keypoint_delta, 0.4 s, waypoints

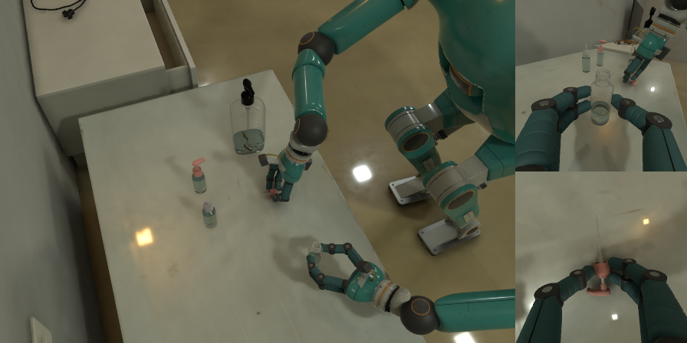R 44 1014 666, -30 95 -5, -15 0 99, 18, tips 0 -18 146, 12 18 147, -12 17 147. L 133 954 457, -75 21 63, 64 -3 77, 25, tips 0 21 145, 12 -20 146, -12 -21 146. Camera 1455, 0 81 58, 100 0 0

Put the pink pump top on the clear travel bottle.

R500491500497499518502499483t500512495i500491497m500492497 L500500500490501489509500511t500487496i500512496m500511497
